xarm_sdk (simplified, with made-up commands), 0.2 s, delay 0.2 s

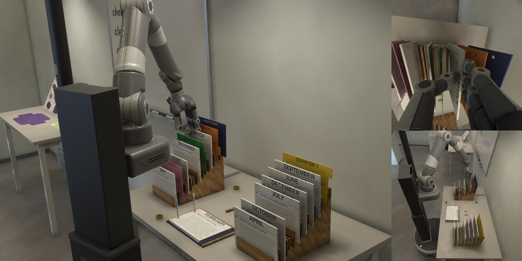R 575 210 269, 26 -7 -96, 93 -24 27, 0, tips 0 -4 171, 30 15 190, 0 18 191, -30 16 190. Base. Camera -889 -1151 861, 71 64 -28, 66 -75 -6
arm.set_servo_cartesian([575.3, 209.6, 269.1, 164.1, 0.2, 75.3])
arm.set_gripper_position(0)
arm.move_thumb(0.0, -4.5, 171.4)
arm.move_index(30.3, 15.2, 189.6)
arm.move_middle(0.0, 17.9, 190.6)
arm.move_ring(-30.3, 15.7, 190.0)
base.move(0.0, 0.0, 0.0)

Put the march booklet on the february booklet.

arm.set_servo_cartesian([572.6, 210.1, 289.2, 163.9, 0.2, 75.2])
arm.move_thumb(0.0, 9.4, 162.8)
arm.move_index(30.3, 10.8, 188.4)
arm.move_middle(0.0, 12.3, 189.2)
arm.move_ring(-30.3, 10.7, 188.8)
